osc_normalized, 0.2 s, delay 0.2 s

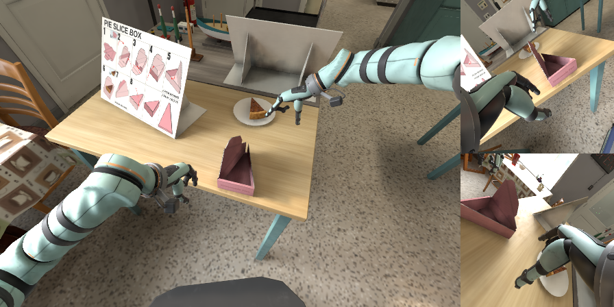R 594 -225 122, -9 14 -99, 35 93 10, 60, tips 12 -10 103, 13 88 104, 5 37 64. L 380 58 104, -12 -21 -97, -92 40 3, 22, tips 13 -15 105, 13 -63 105, 5 -37 62. Base. Head -6 45. Camera 142 -9 556, 60 -7 -79, -10 -99 1

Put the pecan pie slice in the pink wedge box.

[-0.003, -0.004, 0.001, 0.000, 0.000, 0.000, -0.50, 0.000, 0.000, 0.000, 0.000, 0.000, 0.000, 0.000, -0.001, -0.006, -0.003, -0.004, 0.001, 0.000, 0.000, 0.000, 0.45, 0.000, 0.000, 0.000, 0.000, 0.000, 0.000, 0.000, 0.000, 0.000, -0.050, -0.153, 0.124, 0.000, 0.000]
